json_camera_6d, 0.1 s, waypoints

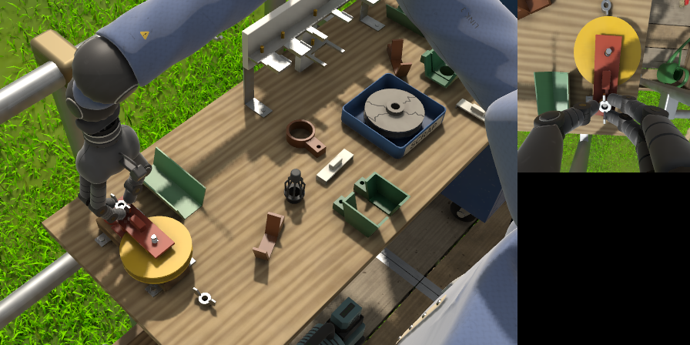R -246 51 1171, -1 62 78, -70 55 -45, 11, tips 0 -19 176, 15 15 178, -15 14 178. Camera 1066, 0 -62 -79
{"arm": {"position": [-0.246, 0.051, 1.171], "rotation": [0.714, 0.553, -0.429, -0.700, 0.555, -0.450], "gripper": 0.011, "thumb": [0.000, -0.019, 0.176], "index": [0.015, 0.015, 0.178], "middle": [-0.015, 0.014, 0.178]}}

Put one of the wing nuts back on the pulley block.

{"arm": {"position": [-0.246, 0.051, 1.172], "rotation": [0.722, 0.543, -0.428, -0.692, 0.561, -0.455], "gripper": 0.000, "thumb": [0.000, -0.017, 0.176], "index": [0.015, 0.014, 0.177], "middle": [-0.015, 0.013, 0.178]}}
